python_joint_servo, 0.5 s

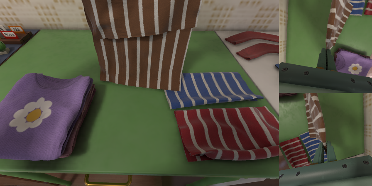R joints 159 22 -105 73 -93 114 -77, 611 -112 1053, 18 12 -98, 98 -1 18, 9. L joints 155 22 -99 74 -98 117 -77, 609 102 1054, 19 -13 -97, -98 0 -19, 2. Torso joints 86. Base. Head 0 50. Camera 275 0 1106, 64 0 -77, 0 -100 0
right.servo_j([2.769, 0.390, -1.830, 1.282, -1.617, 1.987, -1.348])
right.gripper.move(0.009)
left.servo_j([2.711, 0.387, -1.722, 1.285, -1.719, 2.042, -1.343])
left.gripper.move(0.002)
torso.move(0.086)
base.move(0.000, 0.000, 0.000)
head.move(0.001, 0.873)

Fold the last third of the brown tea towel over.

right.servo_j([2.802, 0.351, -1.797, 1.178, -1.673, 2.097, -1.443])
right.gripper.move(0.006)
left.servo_j([2.777, 0.351, -1.737, 1.198, -1.717, 2.108, -1.422])
left.gripper.move(0.000)
